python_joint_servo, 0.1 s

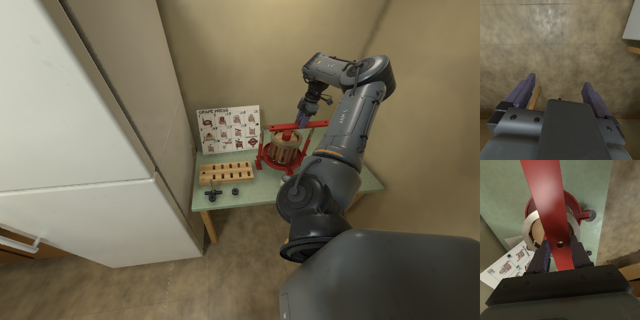R joints 48 133 -91 61 -70 48 13, -88 -812 1066, 13 3 -99, -23 97 0, 40. L joints -11 -4 -8 118 -17 -108 23, 350 160 772, 0 0 -100, 0 -100 0, 94. Torso joints 477. Base. Head -85 46. Camera 166 -80 1531, 5 -69 -72, -100 -8 0
right.servo_j([0.834, 2.316, -1.592, 1.072, -1.225, 0.835, 0.233])
right.gripper.move(0.040)
left.servo_j([-0.197, -0.061, -0.146, 2.061, -0.289, -1.887, 0.407])
left.gripper.move(0.094)
torso.move(0.477)
base.move(0.000, 0.000, 0.000)
head.move(-1.492, 0.804)

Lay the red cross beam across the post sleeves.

right.servo_j([0.755, 2.251, -1.535, 1.032, -1.201, 0.868, 0.320])
right.gripper.move(0.030)
left.servo_j([-0.198, -0.062, -0.146, 2.062, -0.289, -1.886, 0.406])
head.move(-1.489, 0.804)
